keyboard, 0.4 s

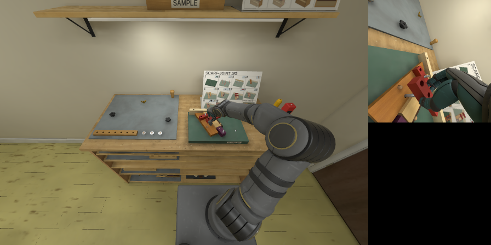R 177 555 528, 27 96 12, -42 0 91, 19, tips 12 23 104, 20 55 105, 5 55 105. Base. Head 0 49. Camera 1544, 0 75 66, 100 0 0

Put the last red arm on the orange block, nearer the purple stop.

> f5 x15
